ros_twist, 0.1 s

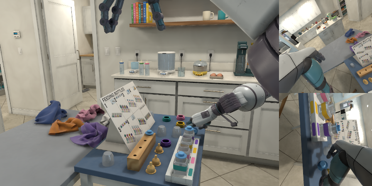R 568 -361 36, 33 -58 -74, 87 50 0, 27, tips 24 25 133, 25 91 135, 9 54 92. L 716 213 567, 0 0 -100, -100 0 0, 119, tips 22 14 152, 30 -130 154, 6 -130 154. Base. Camera 529 785 535, 29 -93 -25, -96 -29 -2

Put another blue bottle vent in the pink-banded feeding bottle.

right_twist: {linear: {x: 0.001, y: -0.001, z: -0.022}, angular: {x: 0.00, y: 0.00, z: 0.00}}
right_gripper: {position: 0.028}
right_thumb: {thumb_x: 0.000, thumb_y: 0.000, thumb_z: 0.000}
right_index: {index_x: 0.000, index_y: 0.000, index_z: 0.000}
right_middle: {middle_x: 0.000, middle_y: 0.000, middle_z: 0.000}
left_twist: {linear: {x: 0.000, y: 0.000, z: 0.000}, angular: {x: 0.00, y: 0.00, z: 0.00}}
left_gripper: {position: 0.119}
left_thumb: {thumb_x: 0.000, thumb_y: 0.000, thumb_z: 0.000}
left_index: {index_x: 0.000, index_y: 0.000, index_z: 0.000}
left_middle: {middle_x: 0.000, middle_y: 0.000, middle_z: 0.000}
cmd_vel: {linear: {x: 0.000, y: 0.000}, angular: {z: 0.00}}
